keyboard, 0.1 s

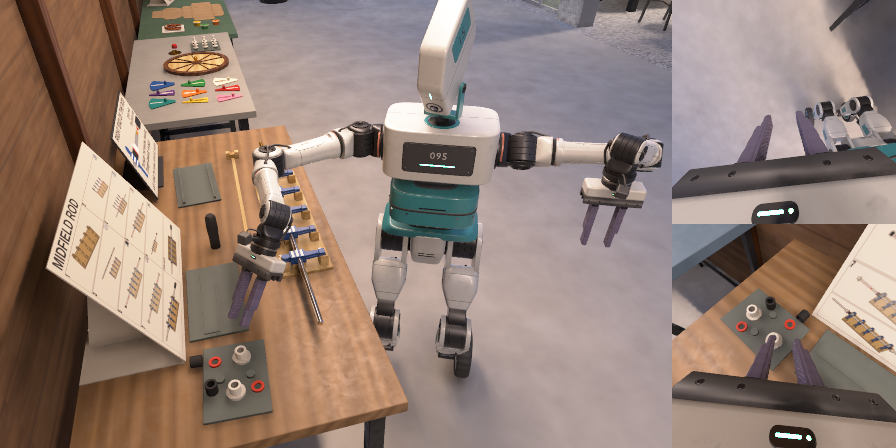R -244 892 859, -35 80 -49, -74 8 67, 33. L 645 807 1032, 0 100 0, -98 0 19, 44. Base. Camera 994, -1 59 81, 100 2 0

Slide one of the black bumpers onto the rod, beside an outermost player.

R> a9 f1 s22 k2 q2 j2
